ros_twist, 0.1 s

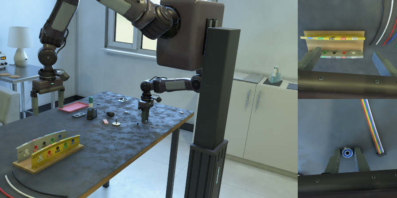R 406 -272 14, 0 0 -100, -8 100 0, 30. L 404 436 254, 0 0 -100, 0 100 0, 110. Base. Camera -527 1183 667, 51 -81 -29, -83 -55 7

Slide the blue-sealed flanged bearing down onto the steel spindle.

right_twist: {linear: {x: -0.003, y: -0.003, z: -0.008}, angular: {x: 0.00, y: 0.00, z: 0.00}}
right_gripper: {position: 0.000}
left_twist: {linear: {x: 0.000, y: 0.000, z: 0.000}, angular: {x: 0.00, y: 0.00, z: 0.00}}
left_gripper: {position: 0.110}
cmd_vel: {linear: {x: 0.000, y: 0.000}, angular: {z: 0.00}}
